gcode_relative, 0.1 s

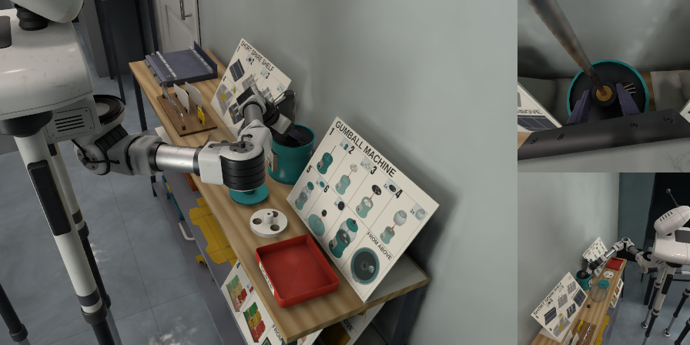R 809 93 149, 69 12 -71, 17 -99 0, 45. Camera 197 -964 909, 34 72 -60, 91 -42 0

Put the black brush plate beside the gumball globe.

G91 G1 X0.0 Y0.0 Z0.0 A0.0 B0.0 C0.0 S0.8
